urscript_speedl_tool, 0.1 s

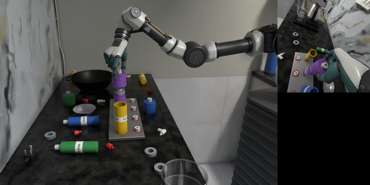R -79 277 892, 0 100 0, -40 0 -92, 34, tips 15 14 124, 15 81 125, 7 45 62, -10 43 56, -22 42 50. Base. Camera 503, 0 37 93, 100 0 0

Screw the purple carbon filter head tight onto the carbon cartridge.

speedl(in_tool([0.003, -0.003, 0.058, -0.11, -0.02, 0.00]), a=5)
rq_move(207)
set_thumb([0.000, 0.000, 0.000])
set_index([0.000, 0.000, 0.000])
set_middle([0.000, 0.000, 0.000])
set_ring([0.000, 0.000, 0.000])
set_little([0.000, 0.000, 0.000])
set_base([0.000, 0.000, 0.00])
